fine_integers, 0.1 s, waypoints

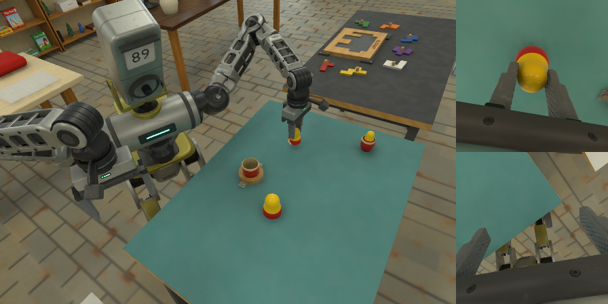R 377 -143 257, 0 0 -100, 0 -100 0, 110. L 228 438 68, 0 0 -100, 36 -93 0, 33. Base. Camera 830 -72 730, -67 28 -69, 46 88 -10
37728,-14309,25674,-31406,10,4,11000,22815,43814,6814,30848,5741,-8,3338,0,0,0

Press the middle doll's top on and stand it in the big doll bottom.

37768,-14235,25683,-31407,9,6,11000,24970,46720,7735,31377,-388,-20,2354,2,3,1
